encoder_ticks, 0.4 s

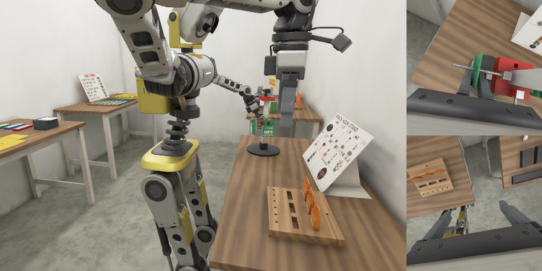R joints -11 123 24 115 123 -85 34, 348 -320 1165, 0 0 -100, 0 -100 0, 110. L joints 103 110 -125 78 104 -38 -25, 284 686 898, 48 12 -87, 25 -97 0, 15. Torso joints 472. Base. Camera 310 -824 1277, -24 92 -31, 97 25 -1
1920,3445,2323,3361,3452,1079,2439,110,3217,3298,621,2931,3233,1612,1763,15,472,0,0,2048

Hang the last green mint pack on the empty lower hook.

1920,3445,2323,3361,3452,1079,2439,110,3218,3297,616,2929,3236,1615,1760,35,472,0,0,2048
